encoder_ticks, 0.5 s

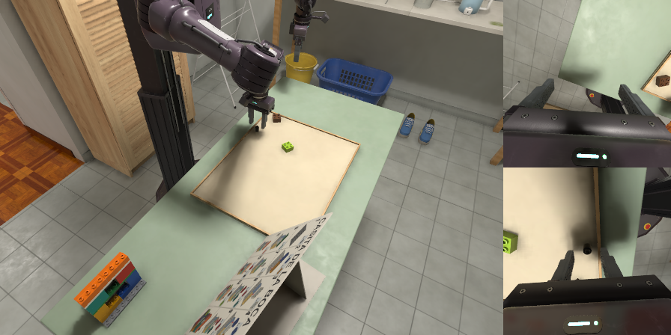R joints 77 24 -112 114 -70 -22 107, 305 -61 49, 0 0 -100, -95 32 0, 44. L joints -47 130 28 121 -54 9 149, 403 282 177, 0 0 -100, 0 -100 0, 110. Torso joints 799. Base. Camera 478 -962 795, -14 66 -74, 97 22 1
2920,2321,776,3348,1255,1796,3269,44,1508,3525,2365,3421,1429,2155,3743,110,799,0,0,2048

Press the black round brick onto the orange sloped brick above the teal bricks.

2894,2315,759,3314,1284,1775,3239,38,1508,3525,2365,3421,1429,2155,3743,110,799,0,0,2048
